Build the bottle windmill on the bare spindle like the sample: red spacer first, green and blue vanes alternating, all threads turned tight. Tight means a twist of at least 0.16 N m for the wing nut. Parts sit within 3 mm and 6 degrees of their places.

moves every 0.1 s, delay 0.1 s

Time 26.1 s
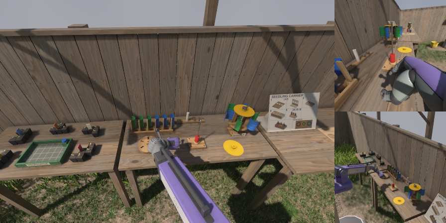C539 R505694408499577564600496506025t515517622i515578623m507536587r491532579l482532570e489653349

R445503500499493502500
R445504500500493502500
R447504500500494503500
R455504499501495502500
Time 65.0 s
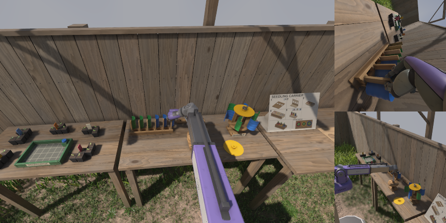C539 R505688454493584554400497492003t515538622i524556621m507556623r492529571l484530561e536642407

hold
Rr500499496l500500498
hold
R501498499t501515494r500500496l500501498
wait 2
R501487498r500500497
R501477498
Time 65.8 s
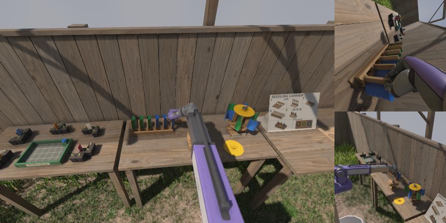C539 R505688454493584554400497492003t515538622i524556621m507556623r492528565l483531557e536642407

R503473498500501500500
R505474498500503500500
R513470495500507500500
R522465491501511500500
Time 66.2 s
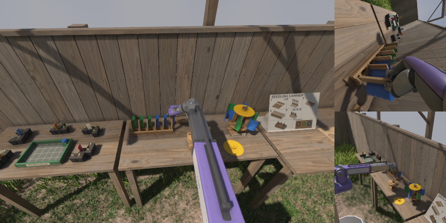C539 R507677454494584555400497495003t515538622i524556621m507556623r492528564l483531556e537634406

R531464486501513499500
R538465483501515499500
R542470482500515499500
R545476480500516499500
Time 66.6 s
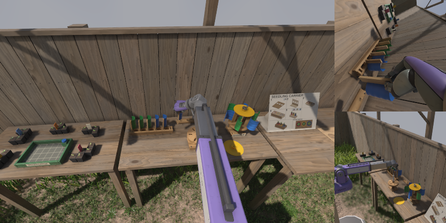C539 R520664448505583555401498513003t515538622i524556621m507556623r492528564l483531556e543622396

R547482479501516499500
R548487477501516499500
R549493477501516499500
R548499477500516499500
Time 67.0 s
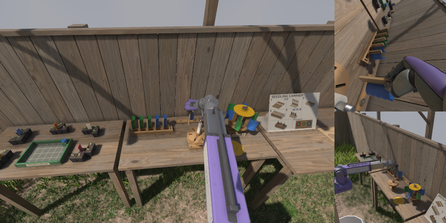C539 R542657439520583553407498537003t515538622i524556621m507556623r492528564l483531556e555616380

R541503480500514499500
R532505484500511499500
R522505489500508499500
R514505493500506499500
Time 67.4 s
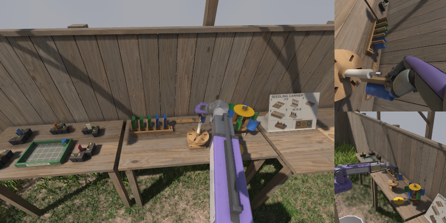C539 R555659432528582549414498551003t515538622i524556621m507556623r492528564l483531556e560617372

R507505496
R502505498
R500503499
hold
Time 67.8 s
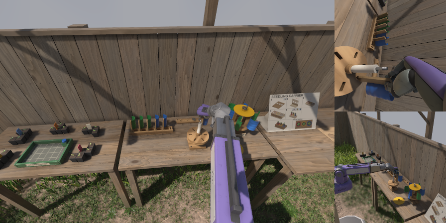C539 R557661431530582548416499554003t515538622i524556621m507556623r492528564l483531556e562619370

Rt502515494i499495499
hold
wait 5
R500500500
hold
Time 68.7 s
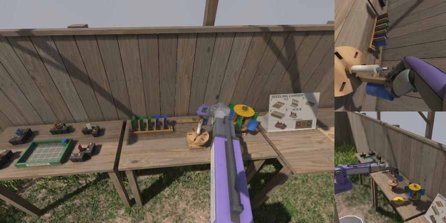C539 R557661431530582548416499554003t515538622i524556621m507556623r492528564l483531556e562619370

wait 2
R501500499
R501501498501500499500
R501502498
R500503499
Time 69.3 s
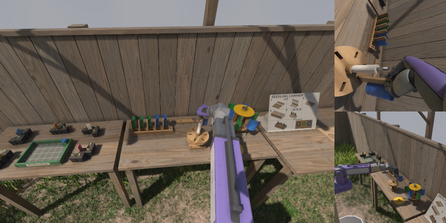C539 R557662431531582549416499554003t515538622i524556621m507556623r492528564l483531556e561620370

R500504499
R500505499
R500505499
R500505499
